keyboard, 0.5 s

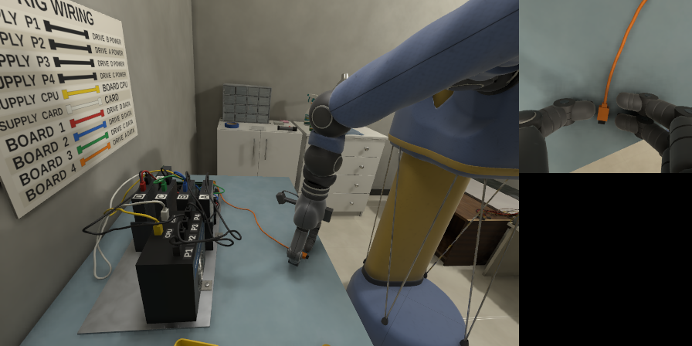R 134 426 465, -5 100 1, 45 1 89, 25, tips 0 -25 158, 15 23 160, -15 24 160. Base. Camera 1231, 3 41 91, 100 -7 0

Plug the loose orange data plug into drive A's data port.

> f4 x2 thumb 0 3 0 index 0 -3 0 middle 0 -3 0
